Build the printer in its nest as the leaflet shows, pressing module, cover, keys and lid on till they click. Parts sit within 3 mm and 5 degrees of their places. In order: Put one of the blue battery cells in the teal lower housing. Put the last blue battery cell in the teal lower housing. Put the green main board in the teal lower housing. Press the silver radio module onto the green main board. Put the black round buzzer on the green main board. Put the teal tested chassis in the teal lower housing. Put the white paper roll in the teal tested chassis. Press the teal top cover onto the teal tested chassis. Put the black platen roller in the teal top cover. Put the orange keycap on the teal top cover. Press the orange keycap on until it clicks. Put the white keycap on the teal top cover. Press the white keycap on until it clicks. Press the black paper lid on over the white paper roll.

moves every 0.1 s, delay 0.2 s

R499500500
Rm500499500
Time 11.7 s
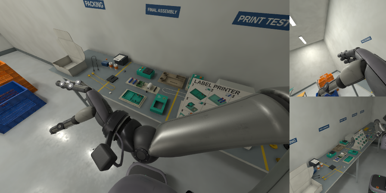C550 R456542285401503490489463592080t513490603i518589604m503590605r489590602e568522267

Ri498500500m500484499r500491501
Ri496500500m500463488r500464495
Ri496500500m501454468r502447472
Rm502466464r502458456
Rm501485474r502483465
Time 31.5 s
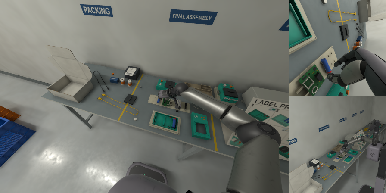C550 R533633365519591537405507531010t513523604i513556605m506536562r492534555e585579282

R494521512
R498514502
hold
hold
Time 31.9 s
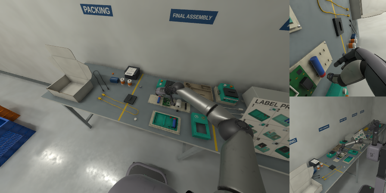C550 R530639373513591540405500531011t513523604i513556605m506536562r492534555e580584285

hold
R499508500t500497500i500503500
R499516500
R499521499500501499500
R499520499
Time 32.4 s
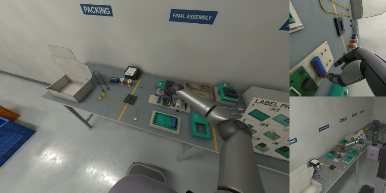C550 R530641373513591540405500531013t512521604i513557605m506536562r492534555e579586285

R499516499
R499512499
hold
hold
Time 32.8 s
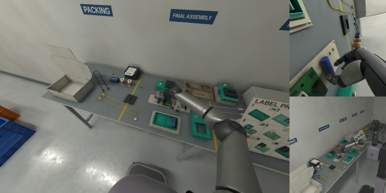C550 R530648373514591540405500532015t512520604i513559605m506536562r492534555e578589286

hold
hold
Rt500504500i500496500
hold
Rt500504500i500496500
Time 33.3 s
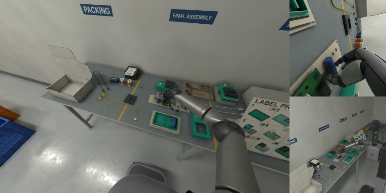C550 R530649373514591540405500532014t512521604i513558605m506536562r492534555e578589286

Rt500504500i500495500
hold
Rt500503500i500495500
Ri500496499
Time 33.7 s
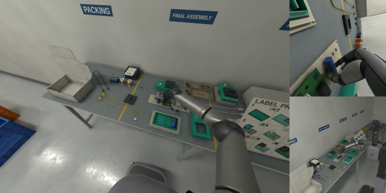C550 R530649373514591540405500532007t513525604i513554605m506536562r492534555e578589286

Rt501509497i502490496m500500498r500500498
Rt502515495i503485494m500500497
Rt502516494i503485494r500500497
R499493499t501516495m500500497
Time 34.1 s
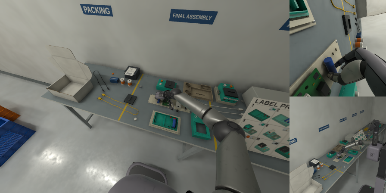C550 R530649373514591540405500532005t513526604i513551605m506537561r492534554e578589286

R499481499r500500498e504493499
R500464495500500499500m500500497r500500498e511484496
R502451487500500498500t502516495r500500498
R507453472499500496500
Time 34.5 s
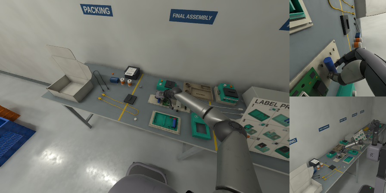C550 R530644372514591540405501532005t512526604i514551605m506537557r492534551e579587285

R512469452498500494500m500500498r500501498
R516485437497500493500e539480465
R518495430497500492500e538486460
R518499428497500492500m500501498r500501498e535489457
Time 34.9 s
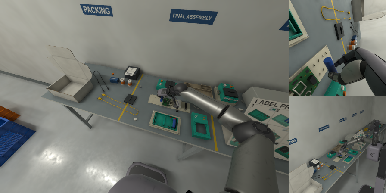C550 R534632358520590538405507532005t512526604i514551605m506537555r492535549e591577277

R518500428497500491500e532490455
R516508435497500492500e525496460
R512521449497500494500e516505469
R507531468
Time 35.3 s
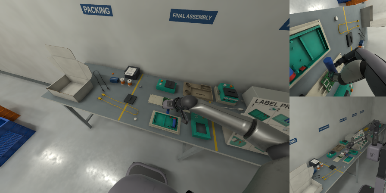C550 R541632334529589536407518532005t513526604i514551605m506538553r492536547e602573262

R503531485498499498500
R500523495t503516494r500501500
hold
hold
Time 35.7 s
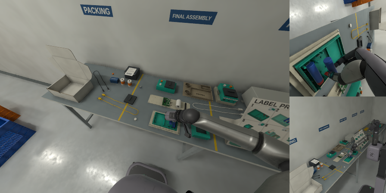C550 R543641326531589534407521531005t513526604i514551605m506538553r492536547e604576257

hold
hold
R500500500501503500500
R500501500502504499500
R499502500502504499500
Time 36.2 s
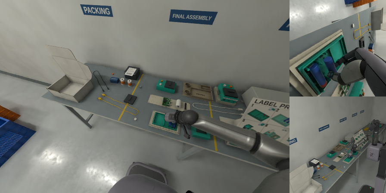C550 R543643325531589534407521530005t513527604i514552605m506538553r492536547e604578258

R499503500
R498505500
R499508500
R499509500
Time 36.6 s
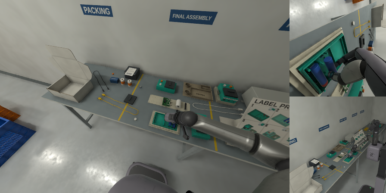C550 R543644325533588534409521535005t513527604i514552605m506538553r492536547e603579258

R499508500
R499507500
R499508500
R499509500
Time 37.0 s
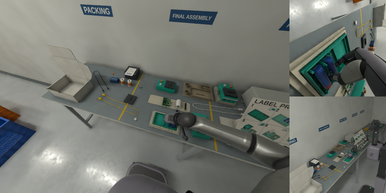C550 R543647326533588535409521535005t513526604i514551605m506538553r492536547e603580258

R499509500
R500508500t505516495
R500508500
hold
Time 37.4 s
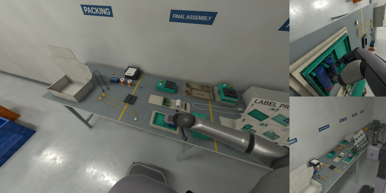C550 R543648326533587535409521535005t512526604i514551605m506538553r492536547e603580259

hold
R501504500
R501502500
R501501500
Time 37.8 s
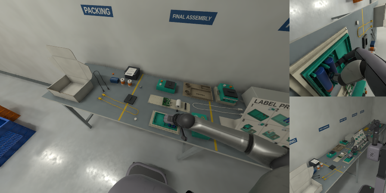C550 R543649326534587535409521535005t512526604i514551605m506538553r492536547e603581259

hold
hold
R499500500
hold
hold
